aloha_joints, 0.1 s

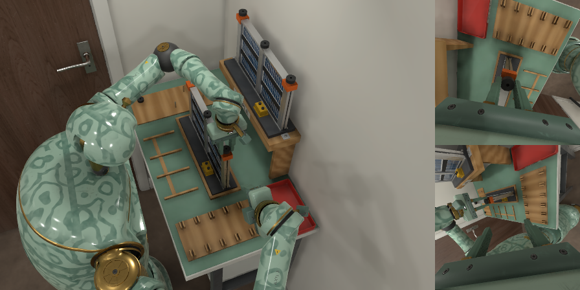R joints 108 59 -73 113 -76 86 -151, 433 -140 326, -3 70 -71, 4 -71 -70, 69. L joints 114 33 -89 107 -116 116 -49, 462 118 220, 0 1 -100, -100 -8 0, 26. Torso joints 264. Base. Camera 176 -625 1259, 20 58 -79, 95 -32 1
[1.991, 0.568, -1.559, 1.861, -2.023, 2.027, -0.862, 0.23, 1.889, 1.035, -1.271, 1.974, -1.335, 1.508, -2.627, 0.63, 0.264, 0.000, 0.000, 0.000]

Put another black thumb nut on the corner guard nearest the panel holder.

[1.989, 0.568, -1.561, 1.860, -2.024, 2.025, -0.862, 0.48, 1.890, 1.035, -1.270, 1.974, -1.335, 1.509, -2.627, 0.63, 0.264, 0.000, 0.000, 0.000]
